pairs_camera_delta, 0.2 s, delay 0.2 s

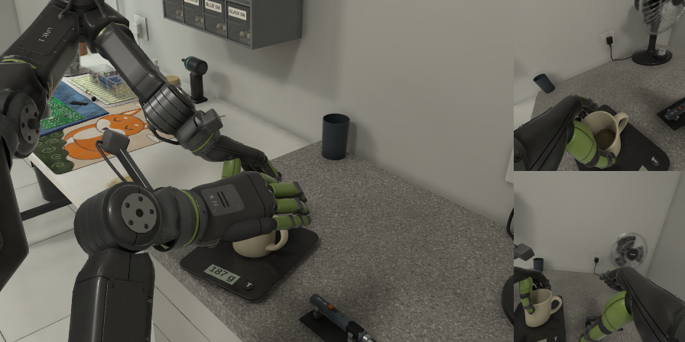R -7 60 707, 20 38 90, 88 -48 0, 96, tips 15 -12 123, 21 106 124, 4 106 125, -13 107 122, -28 104 102. L -3 61 953, 21 96 18, -83 27 -49, 77, tips 14 -2 124, 21 -93 126, 4 -94 126, -13 -90 122, -27 -91 108. Camera 623, 0 -87 -49

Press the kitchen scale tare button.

R: position x=-5 y=-3 z=+60 rotation rx=-14.3 ry=-3.3 rz=-7.2 | L: position x=+3 y=-66 z=-8 grip=+19 thumb thumb_x=+1 thumb_y=+14 thumb_z=-1 index index_x=+0 index_y=-13 index_z=-1 middle middle_x=+0 middle_y=-12 middle_z=+0 ring ring_x=+0 ring_y=-18 ring_z=+0 little little_x=+0 little_y=-12 little_z=-6
